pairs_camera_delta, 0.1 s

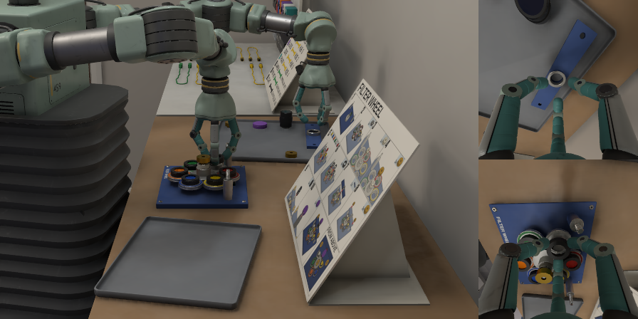R -53 -9 1562, -1 94 33, 87 17 -47, 33, tips 0 -24 146, 21 12 146, -22 13 146. L 205 -111 1866, 0 94 33, 56 -27 78, 37, tips 0 27 147, 23 -13 146, -22 -13 146. Base. Camera 573, 1 -94 -33

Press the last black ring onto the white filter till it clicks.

R: position x=+0 y=+10 z=+3 rotation rx=+0.1 ry=+0.0 rz=+0.0 grip=-15 thumb thumb_x=+0 thumb_y=+12 thumb_z=-5 index index_x=-15 index_y=-8 index_z=-7 middle middle_x=+14 middle_y=-9 middle_z=-6 | L: position x=+0 y=+0 z=+0 rotation rx=+0.1 ry=+0.0 rz=+0.0 grip=+1 thumb thumb_x=+0 thumb_y=+0 thumb_z=+0 index index_x=+0 index_y=+0 index_z=+0 middle middle_x=+0 middle_y=+0 middle_z=+0 | base forward=+0 left=+0 turn_left=+0.0
